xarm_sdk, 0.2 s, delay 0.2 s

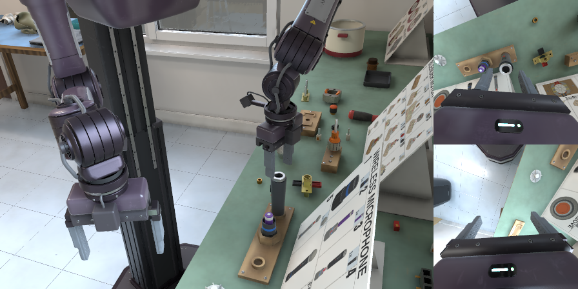R 392 -319 1010, 0 0 -100, 64 77 0, 110. L 367 105 940, 0 0 -100, -5 100 0, 57. Base. Camera 867 -514 1491, -64 56 -52, 68 73 -6
right.set_servo_cartesian([392.4, -319.3, 1010.4, 179.8, -0.2, 139.9])
right.set_gripper_position(850)
left.set_servo_cartesian([366.7, 105.5, 940.4, -180.0, -0.1, -177.0])
left.set_gripper_position(441)
base.move(0.0, 0.0, 0.0)

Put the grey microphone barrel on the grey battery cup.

right.set_servo_cartesian([392.3, -319.3, 1010.3, 179.8, -0.3, 139.9])
left.set_servo_cartesian([366.7, 105.8, 930.7, -180.0, -0.1, -177.0])
base.move(-0.2, 0.0, 0.0)
